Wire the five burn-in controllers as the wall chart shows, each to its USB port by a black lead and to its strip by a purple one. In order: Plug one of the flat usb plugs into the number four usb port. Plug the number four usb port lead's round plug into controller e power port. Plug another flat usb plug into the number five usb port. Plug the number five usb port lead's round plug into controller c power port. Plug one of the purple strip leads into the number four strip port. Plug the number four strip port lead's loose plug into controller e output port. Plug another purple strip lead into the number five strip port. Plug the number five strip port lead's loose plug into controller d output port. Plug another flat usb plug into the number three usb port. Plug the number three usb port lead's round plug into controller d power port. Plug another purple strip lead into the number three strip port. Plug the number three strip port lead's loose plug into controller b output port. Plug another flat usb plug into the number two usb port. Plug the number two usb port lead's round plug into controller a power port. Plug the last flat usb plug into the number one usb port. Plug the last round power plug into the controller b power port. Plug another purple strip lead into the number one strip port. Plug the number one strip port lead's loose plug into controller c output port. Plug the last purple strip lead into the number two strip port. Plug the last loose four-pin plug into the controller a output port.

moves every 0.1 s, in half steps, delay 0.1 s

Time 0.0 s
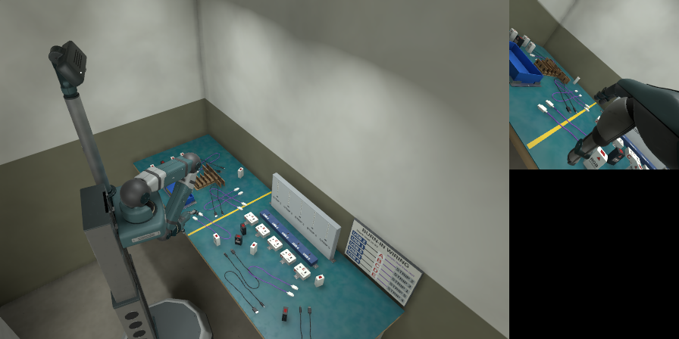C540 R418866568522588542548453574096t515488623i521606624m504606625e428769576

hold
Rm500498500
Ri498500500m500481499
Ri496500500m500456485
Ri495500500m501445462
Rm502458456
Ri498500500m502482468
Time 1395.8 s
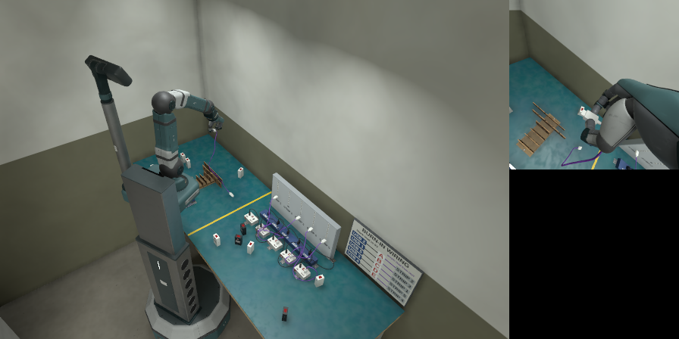C540 R447792676474597502572518567005t518531608i519557610m506545563e406695585

R542452468493512503500
R542452466493512503500
R540450468493514503500
R539448470493512505500
R539446472493512505500
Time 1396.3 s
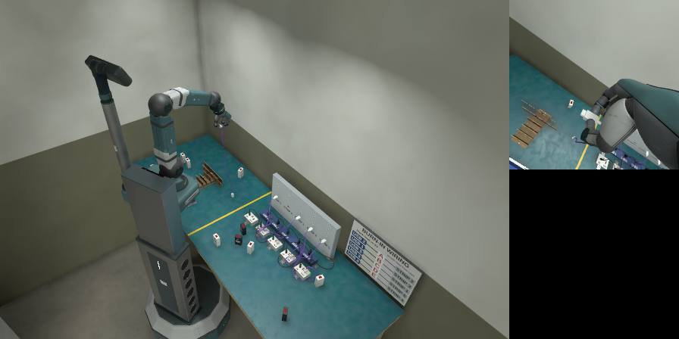C540 R458778668470595500579525555005t518531608i519557610m506545563e403695580

R539444474493512503500
R537444474495512503500
R530442477495508503500
R523440482496506501500
R516438486498504502500
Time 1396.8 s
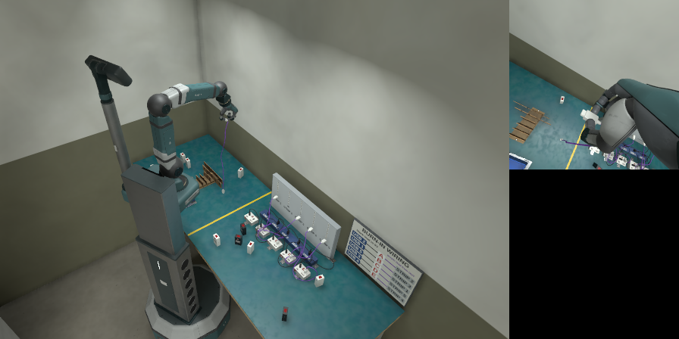C540 R466763661467594499583530546005t518531608i519557610m506545563e402695580

R511436492498504502500t498505495i502487492
R505440497t497501497i501490494m500501499
R502450498t497500497i501491495
R502464500i502490494
R500476500
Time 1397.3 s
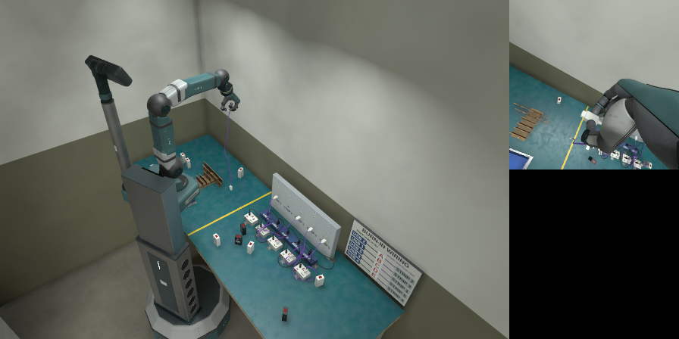C540 R468748660466594498584531544007t516529607i518556610m506546562e402695580

Rt500502498
R500496500
hold
hold
hold
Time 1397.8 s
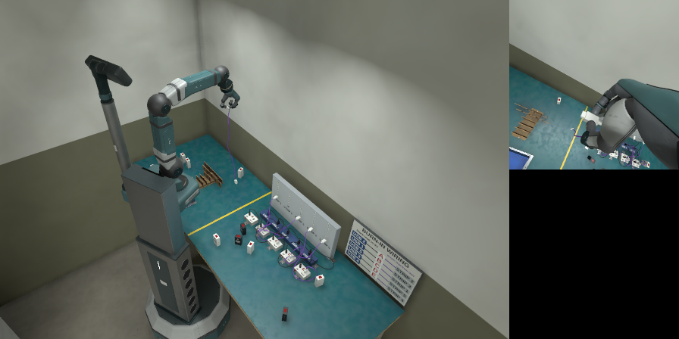C540 R468746660466594498584531544007t517529607i518555609m506546562e403695580

hold
hold
hold
hold
hold
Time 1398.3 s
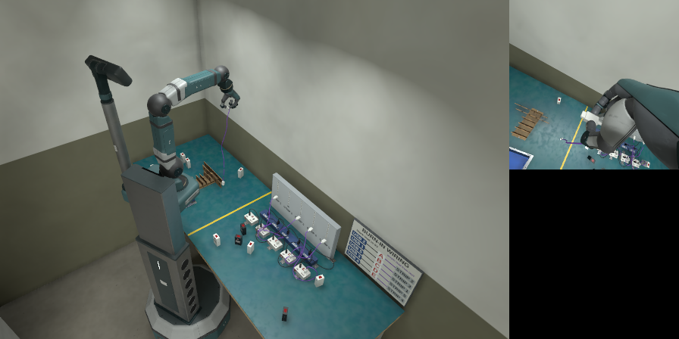C540 R468746660466594498584531544007t517529607i518555609m506546562e403695580

hold
hold
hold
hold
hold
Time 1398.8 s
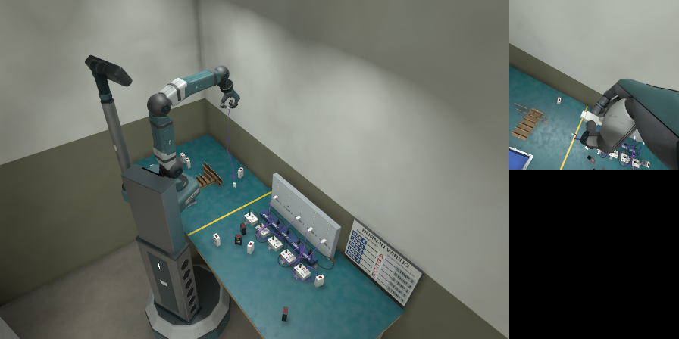C540 R468746660466594498584531544007t517529607i518555609m506546562e403695580

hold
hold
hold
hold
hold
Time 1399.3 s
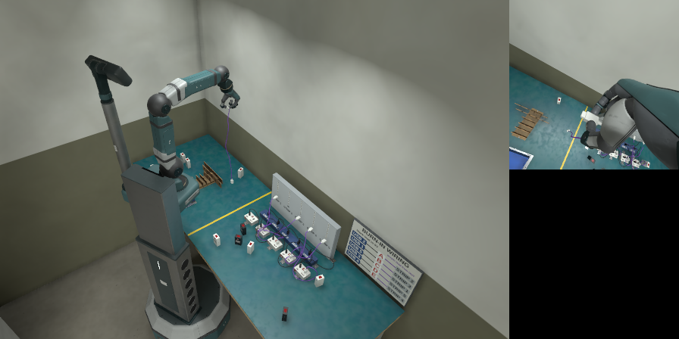C540 R468746660466594498584531544007t517529607i518555609m506546562e403695580

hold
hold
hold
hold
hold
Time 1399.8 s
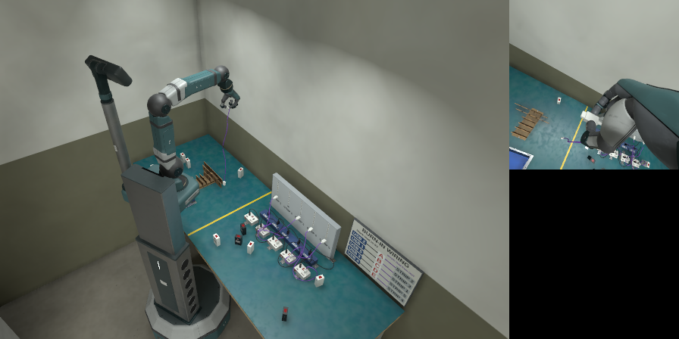C540 R468746660466594498584531544007t517529607i518555609m506546562e403695580

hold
R510500491500504500500
R521500481500508500500
R538500464500514500500
R553498448498518500500
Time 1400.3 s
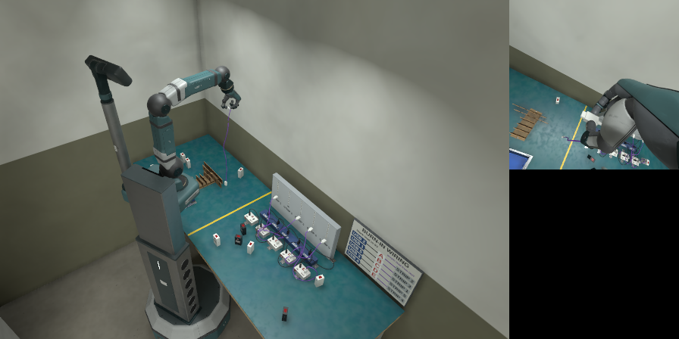C540 R471746657466594500586531541007t517529607i518555609m506546562e402695580

R566498430498524500500
R573500417498528502500t500504498
R572500407498530502500t500505497i502490493
R569500400498530502500t500506497i502489493
R562498395498530500500t500507496i503488492
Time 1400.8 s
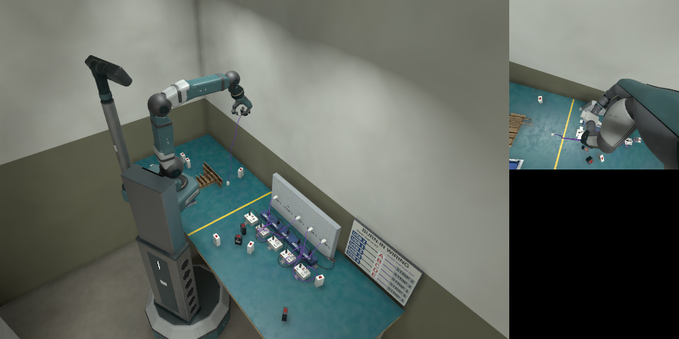C540 R487746639466594507593533519007t517529607i518556609m506546562e403695581

R556498392498530500500t500507495i502486491
R551498389498530502500t500507495
R545500386498530502500i503486491
R540500383498530502500
R532500380498530502500
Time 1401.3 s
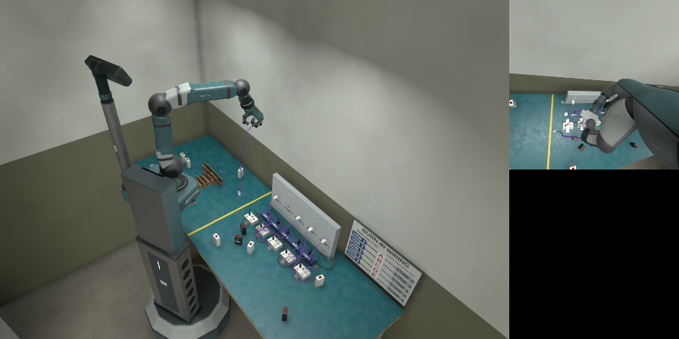C540 R500745613467593515594534493005t518531608i519557610m506546562e404695581

R524500378498530502500
R516500377498530502500
R508498376498530502500
R502498375498530502500
R496500376500530502500
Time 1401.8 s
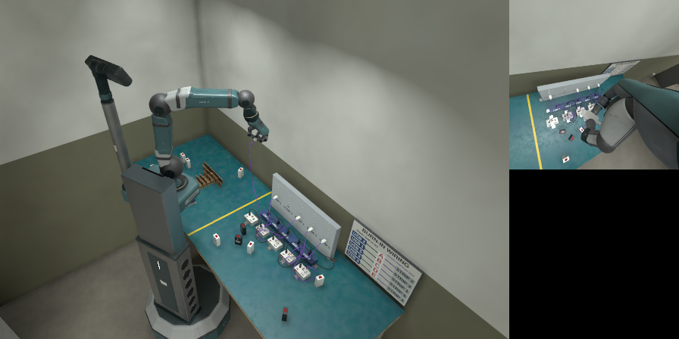C540 R504745583471593523588536467005t518531608i518557610m506546562e404695581

R488500376500530502500
R480498377500530502500
R474498378500530502500
R467498381500530502500
R462500384500530502500
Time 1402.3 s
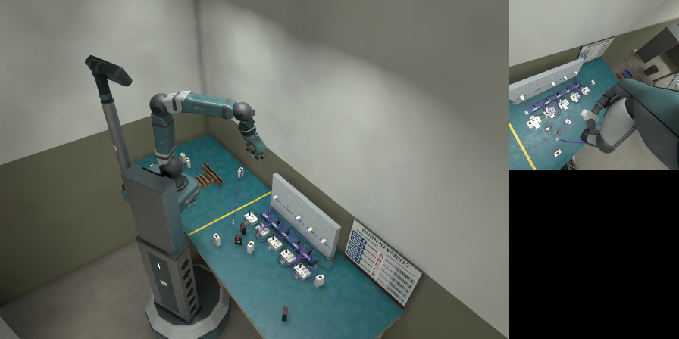C540 R500745554477592531574537444005t518531608i518557610m506546562e405695580

R458500396500528502500
R460500412500524502500
R468500436500516502500
R477500458500510500500
R486500475
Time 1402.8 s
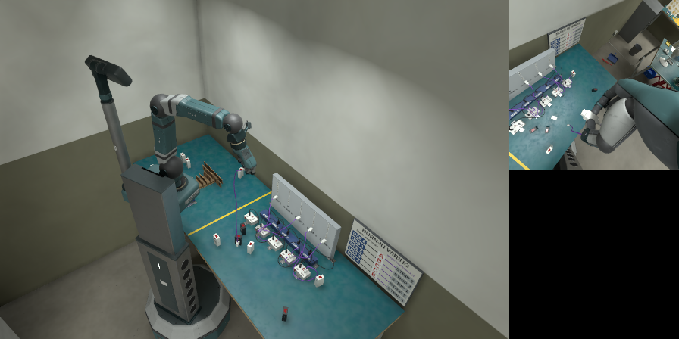C540 R493745535482592535561538431005t518531608i518557610m506546562e406695579

Rt498504495i503487491
Rt498501497i502490494
R500500498500500500500t498500497i502491494
Ri502490494
hold
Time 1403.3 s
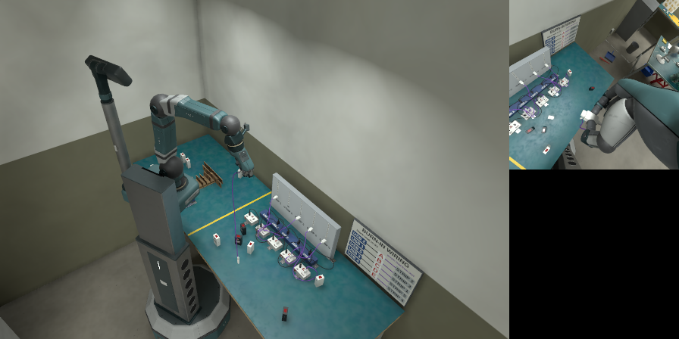C540 R491745532483592535560538429007t517529607i518556609m506546562e405695580

hold
B499500501
B493500506
B482500515
B471499526
